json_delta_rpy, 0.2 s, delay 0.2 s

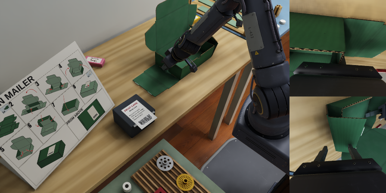R 548 -127 100, 48 48 -73, 1 83 55, 68. L 551 150 22, 52 0 -85, -1 100 0, 2. Base. Camera -30 830 808, 49 -46 -74, -69 -72 0

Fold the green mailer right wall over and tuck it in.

{"right": {"position": {"x": -0.5, "y": 22.3, "z": -7.2}, "rotation": {"roll": -4.7, "pitch": 0.6, "yaw": 0.0}}, "left": {"grip": 0.00}}
